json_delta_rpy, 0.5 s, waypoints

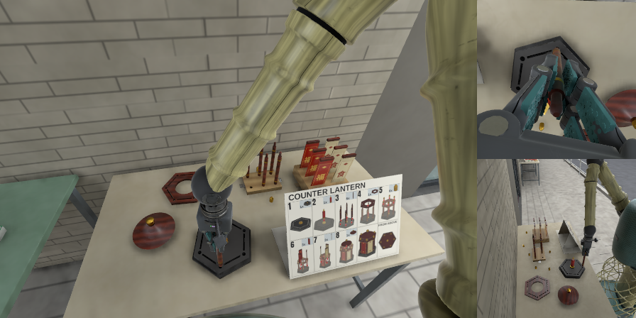R 439 37 202, 0 1 -100, 11 99 1, 11. Base. Head -3 40. Camera 135 -5 759, 76 -4 -65, -5 -100 0

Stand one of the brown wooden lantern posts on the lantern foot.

{"arm": {"position": {"x": 0.9, "y": 2.3, "z": -26.6}, "rotation": {"roll": -0.4, "pitch": -0.5, "yaw": 0.5}, "grip": 0.00}, "base": {"forward": 0.7, "left": 0.0, "turn_left": 0.0}, "head": {"pan": 0.4, "tilt": 0.1}}
